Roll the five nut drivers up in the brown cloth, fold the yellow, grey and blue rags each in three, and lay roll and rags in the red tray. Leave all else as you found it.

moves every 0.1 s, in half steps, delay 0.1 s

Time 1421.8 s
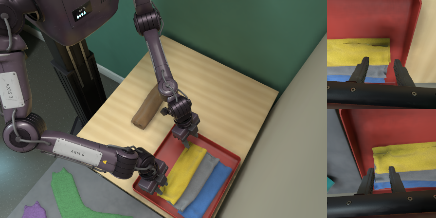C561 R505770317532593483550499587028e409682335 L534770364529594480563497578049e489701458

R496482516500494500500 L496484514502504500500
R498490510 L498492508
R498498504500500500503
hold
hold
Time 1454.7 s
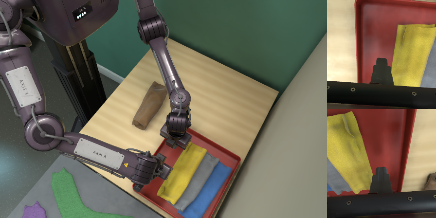C561 R504773340520592532416499554000e426673332 L517774360501600500584499446000e493695443

R500522504 L500522504
R500516504 L500516504
R498512502 L500512502
hold
hold
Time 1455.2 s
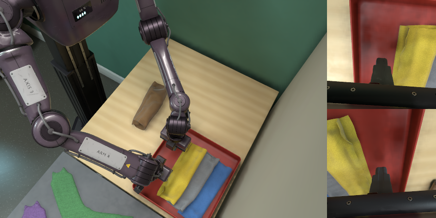C561 R504779340520593532416500554000e429675335 L517779360501600500584499446000e495694441

hold
hold
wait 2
R500498504 L500498504
L500498506
R498496504
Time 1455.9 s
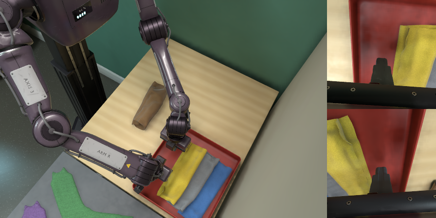C561 R504780340520593532416500554000e429675335 L517779360501600500584499446000e495694441

R498496504
hold
hold
R498482504500500500507 L500482504500500500507
R496466504500500500514 L500464506500500500514
R494448504 L498448512500498502500
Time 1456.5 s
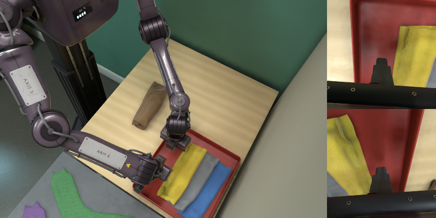C561 R504778340520593532416499554000e428675334 L517778360501600500584499446000e494694442

R492438506498500500523 L498440516500498502523
R490448508498498500500 L500450522
R488470510500498500521 L502468530500500500507
R486488514 L502486542
R482496518500500500507 L502494550502500500507
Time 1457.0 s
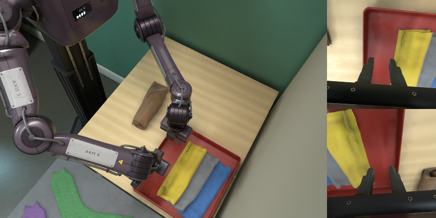C561 R502766341520593531416500554030e421671328 L517766365500600499584500446030e490698448

R474498522 L501496562
R470498526500500500508 L501496570500500500507
R468498528 L501496578
R466498528500500500507 L501498584500500500507
R466498528 L501500586
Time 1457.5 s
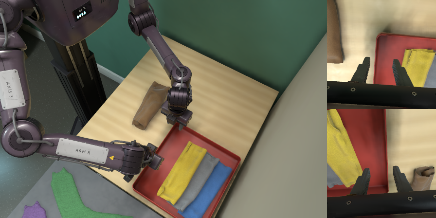C561 R495766347520593531416500554045e413672327 L518764381500600500584500446044e483703462

R466500528500500500507 L503500586500500500507
R466500528 L503498584
R466500528500500500506 L501500582502500500507
R470498526 L499500578
R472500526500500500507 L497502574500500502507
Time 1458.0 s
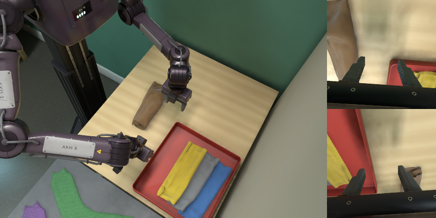C561 R486766354520593531416500554065e403673326 L518764404500600500584500446065e472704477

R474502524e484496498 L497504570
R472506524500500500507 L497506570500500500506
R474508524 L497506572
R472512526500500500506 L497508572502500500507
R474512526 L495512570
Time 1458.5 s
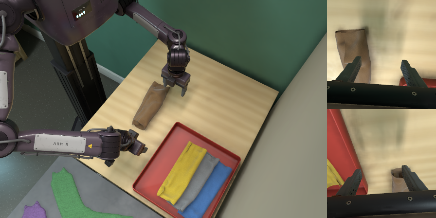C561 R479767360520593531416500554079e397672326 L518765424500600500584500446078e462701488

R474514524500500500507 L495514570500500500507
R474516524 L495514570
R474516524500500500506 L495514570500498500505
R476516524 L493514566
R478514522 L493514560500500500503
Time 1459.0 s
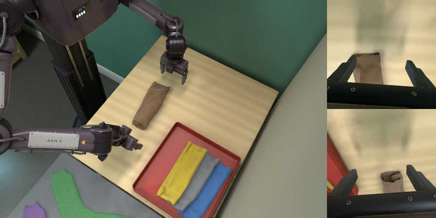C561 R471771366520593531416500554098e392674328 L517769442500600500585500447097e456697498

R484512518 L496512548
R488508512 L498508534
R494504506 L498504516
R498502502500500500503
hold
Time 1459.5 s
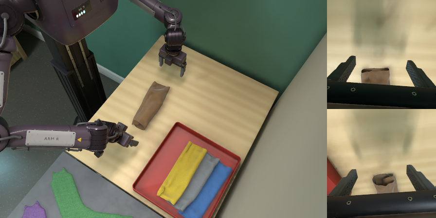C561 R468774370520593531416500554098e390675329 L516772453499600500585500447100e454693506

hold
L498498502
R498498502
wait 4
R498500500 L498500500
hold
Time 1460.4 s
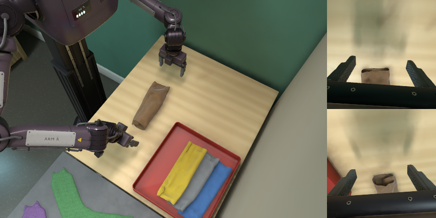C561 R468774370520593531416500554101e390675329 L516772453499600500585500447100e454693506

R498500500 L498500500
hold
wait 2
R504498508498498502500 L496500498
R508496514496496502500 L490498492500498498500
R516494524492496504500 L484498486500496498500
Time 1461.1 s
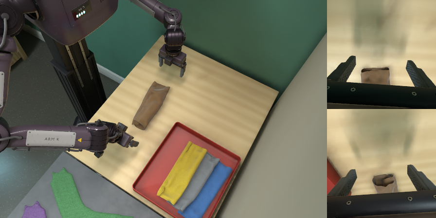C561 R468774370519593531416500554101e391675329 L515772453499600500585500447100e454693506

R520492532490494506500 L480498482500494500500
R522490536488492506500 L478498478500494500500
R522492536488492506500 L478496476500494500500
R524492540488494508500 L478496476500492500500
R524490538488494508500 L476496476498492500500
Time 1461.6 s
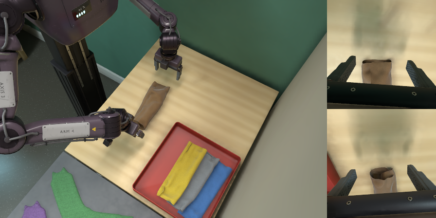C561 R473773378513596523412501548101e400679332 L510771447500600500587500451100e455692508

R522492536488492506500 L478498478498494500500
R518492534488494506500 L478498480500494500503
R514494526492496504500 L484498484
R510496518494496502500 L488498488500498498500
R504498510
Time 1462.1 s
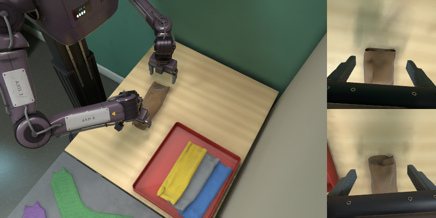C561 R479771387507599514410500543101e413684337 L505771441500600500590500456100e457692510

R500498504 L496498498
hold
hold
hold
hold
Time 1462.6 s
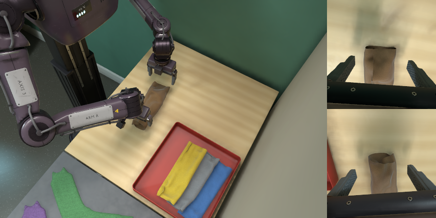C561 R480771389506599512409500543101e415684338 L504771440501600500590499457103e458691511

R500500506502500500500 L496500494
R504500514506500498500 L492500486500498500500
R508502520508498496500 L488500478
R510504524510498496500e506500502 L484504472500498502500
R512506528512498494500 L484508468
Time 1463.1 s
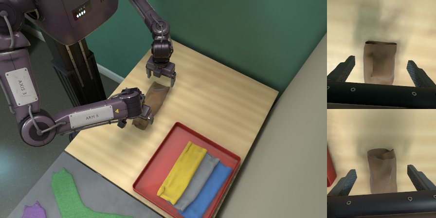C561 R481771392508598517409500542101e415685339 L503771437500600500591500458103e460692510

R512508528512498494500 L484510468500498500503
R510512526514498494500 L484510470500496500500
R510512524514500494500 L486512476
R508512522514500494500 L488514480
R508514520512498494500 L490516486500498500500
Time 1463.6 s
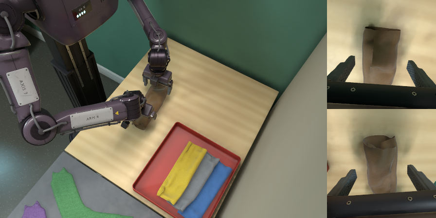C561 R485774399512595529409499541101e415686340 L499774428500600500592501460104e465695507

R506518516508498494500 L492518490
R506520514 L492522494
R504524514 L496524496
R504528512 L496528496
R502530510 L496530496
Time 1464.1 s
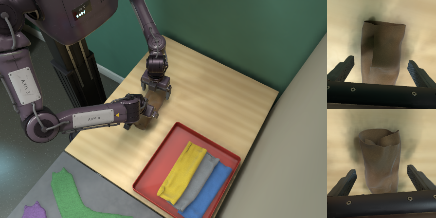C561 R487780403514593534408500540101e415688343 L498781426500600501592501461106e470696505

R500528508 L496530498
R500522506 L498522500
R500516502 L498516502
R498508500
hold
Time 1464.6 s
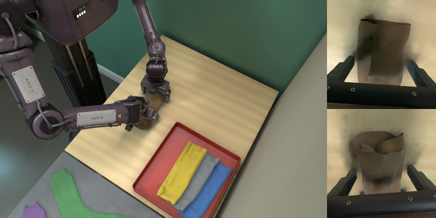C561 R487787404514593534408500540101e417690347 L497787426499600500592501460106e474697504

hold
hold
R500498500502500500497 L498500500498500500497
hold
hold
R500498502500500500497
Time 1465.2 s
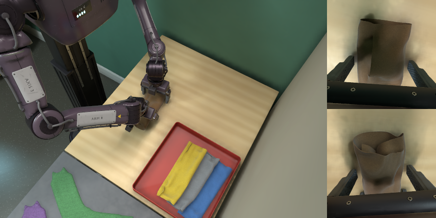C561 R487787404514593535408499540098e417690347 L497787426499600500592500461106e474697504

L498498498
R498500500500500498497 L498500498500500498497
R498500500 L498500500
R496500502500500500497 L500498502500500500497
R498498502 L498498500
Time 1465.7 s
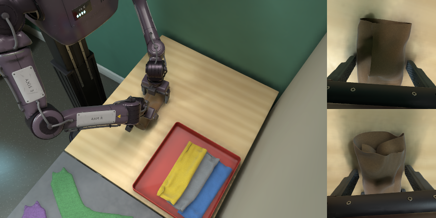C561 R487787404515593535408500540088e417690347 L497787425500600500592500460097e474697504

R498498500500500500497 L498500500500500500497
hold
R498500500500500500497 L498498500500500500497
L498498500
L498498500500500500496
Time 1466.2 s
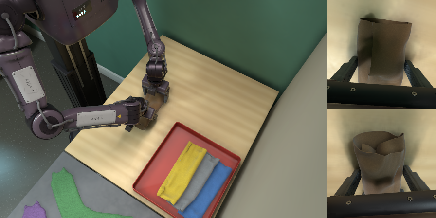C561 R487787404515593535408500540082e417690347 L497787425500600500592500460091e474697504

R498498502500500500496
L498500500500500498497
hold
hold
hold
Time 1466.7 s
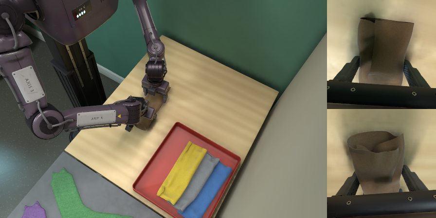C561 R487787404515593535408499540079e417690347 L497787425500600500592500460084e475697504

R498500500500500500497 L498498502500500500497
L496498502
hold
hold
R498498502500500500497 L498500500500500500497
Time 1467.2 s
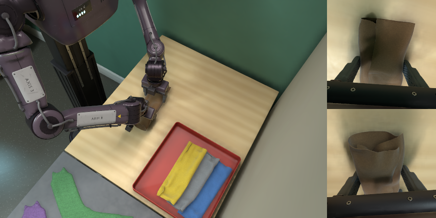C561 R487787404514593535408499540076e417690347 L497787425500600500592500460081e475697505

R498498502500500500496
hold
hold
R496500500 L498498502500500500497
L496498502
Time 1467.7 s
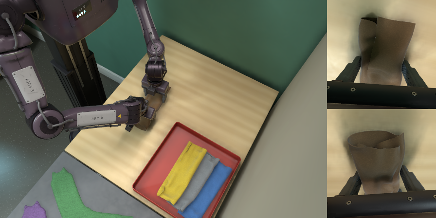C561 R487787405514593535408499540072e417690347 L497787425500600500592500460075e474697504

R496498502500500498497 L496498502500500500497
R496498502 L496500502
R494500502500500500497 L496500502500500500497
L494500502
R496498502500500500497 L494498502498500500497
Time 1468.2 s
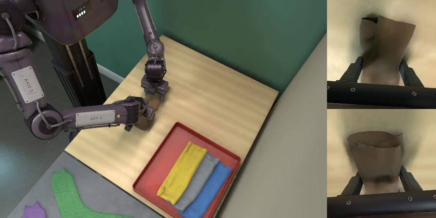C561 R487787405515592535408500540066e417690347 L496787426500600500592500460069e474697505

R496498502 L494498502
R494500502 L496500502500500500497
L494500502
R494500500500500500497 L494498502500500500497
R494498502 L494498504
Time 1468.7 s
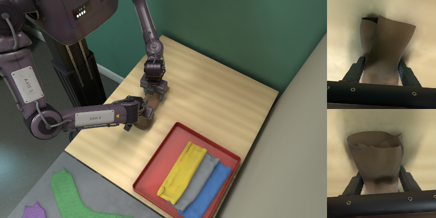C561 R486787405515592535408500540060e416690346 L495787426500600499592500460061e474696505

R494498502500500500497 L494500504500500498497
R494500502 L494500504
R496500502500500500497 L496500502500500500497
R496498502 L494500502
R494498502500500500497 L492498504500500500497
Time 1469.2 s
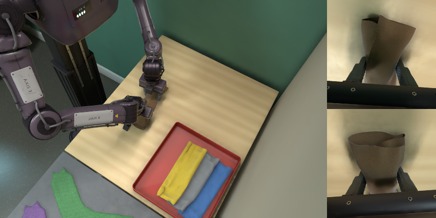C561 R485787405515592535408500540055e415690346 L494787427500600499592500460055e475696506

R494500502 L492498504
R494500504 L494500504
L496500502
hold
L498498500
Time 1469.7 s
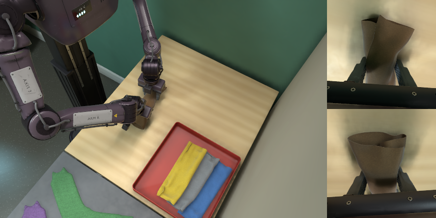C561 R484787406515592535408500540052e415690346 L493787427500600499592500460052e475695507

hold
hold
R498498500 L498498500500500500497
R496498500498500500497
R496500500498500500496 L496498502
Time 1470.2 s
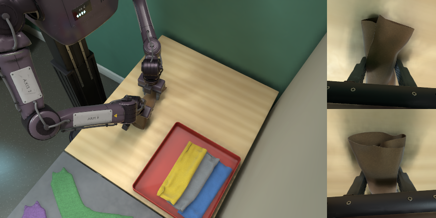C561 R484787406515592535408500540052e415690346 L493787427500600499592500460052e475696507

R496500502500500500508
hold
R496498502500500500497 L498500502500500500497
L496500502
L496498502502498500497
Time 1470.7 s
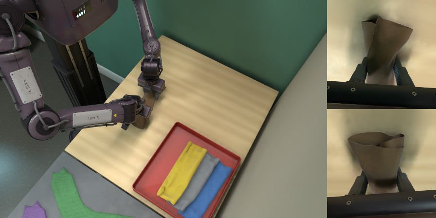C561 R484787406515593535408500540049e414690346 L493787427500600499592500460047e474695507

R496500500
L498498500
R496498502
hold
hold
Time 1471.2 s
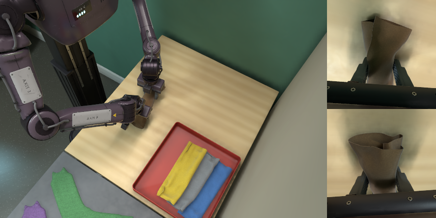C561 R483787406515593535408500540046e414690346 L492787428500600500592500461044e474695507

hold
hold
hold
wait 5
R498500500498500500503 L498500500500500500503
hold
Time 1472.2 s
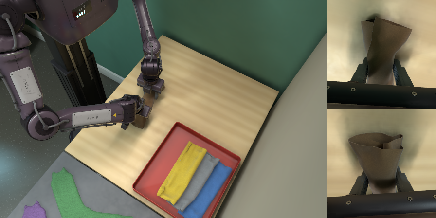C561 R483787406515593534408500540046e414690346 L492787428500600500592500461044e474695507

R500498500500498500505 L498500500500500500505
hold
R500500500500500498505 L500498500498502498503
R500500500
R498500500500500500503 L500500502500500500500
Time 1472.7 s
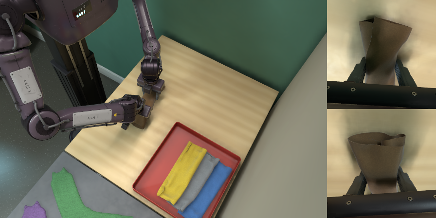C561 R483787406515593534408500539053e414690346 L492787427500600500592500460052e475695507

R500498500
L498500500500500500505
hold
R500500500500500500505 L500498500500500500503
hold
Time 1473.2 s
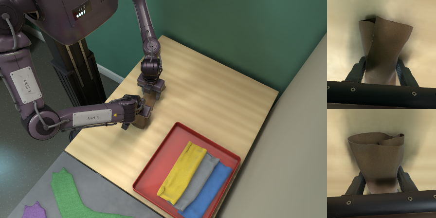C561 R484787406515593534408500539056e414690346 L493787427500600500592500460057e475695507

R500498500500500500504 L500500500500500500504
R500498500
hold
hold
hold
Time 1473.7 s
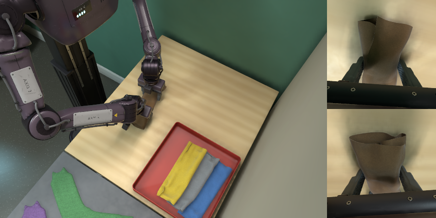C561 R484787406515593534408500539065e415690346 L493787427500600500592500460064e475696507

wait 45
R498500500500500500507 L498498500500500500508
R500500500 L500498500
hold
hold
R498498500500500498508 L498500500500500498508
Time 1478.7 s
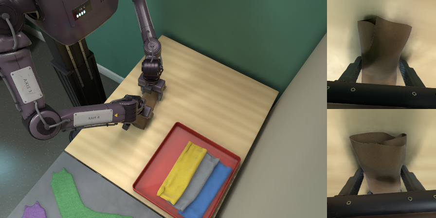C561 R484787406515593534408500539072e415690346 L493787427500600500592500460072e474696507

hold
R498500500500500500506 L500498500500500500506
R500498500
L500498500
R500488498 L500490502
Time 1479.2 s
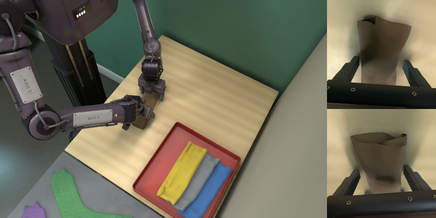C561 R484787405515593534408500539086e415690346 L493787427500600500592500460086e475696507

R496478494 L500478504
R494468490 L500468504
R492462488500500500503 L502462506500500500503
R492460486 L502460508
R490462486 L502460508
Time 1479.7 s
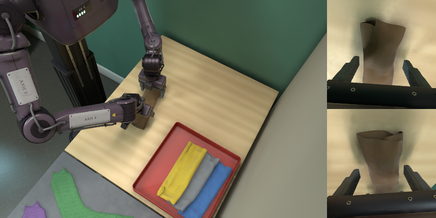C561 R484779403515593534408500539086e413688343 L494780428500600500592500460086e472695509

R490468486 L504468510
R490474482 L506474514
R488480480 L508478520
R486482478 L510482526
R486486478 L510484528
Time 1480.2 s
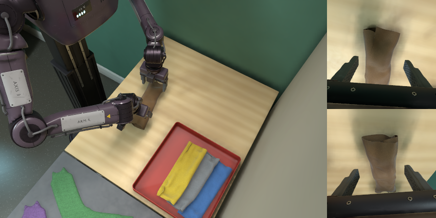C561 R481772398515593534408500539089e409685338 L496772432500600500592500460089e465693511

R486488478 L510486530
R488492480e492486484 L510490526
R490494486 L506496520
L504498510
L500498504
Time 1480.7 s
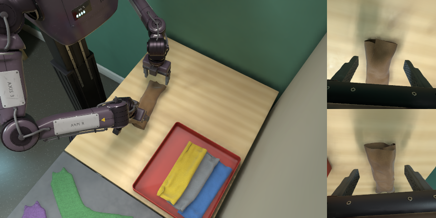C561 R478769393515593534408500540089e405682334 L499770438500600500592500460089e459690513

hold
hold
R496500500502504502500 L498500502
R496500498504510504494 L500502504500500500494
R494498494506514508500 L500502504500502500500
R492498494510518510500 L500502506
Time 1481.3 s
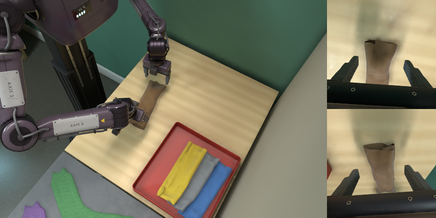C561 R478769393515592535410498543089e405682334 L499770439500600500592500460089e459690513

R492500494512524512500 L500504508500502500500
R492500494514526514495 L500504508502502502495
R492500494514524512500 L500504506
R492500492514524512495 L500506506500502500495
R492500494514526514500 L500506506500502500500
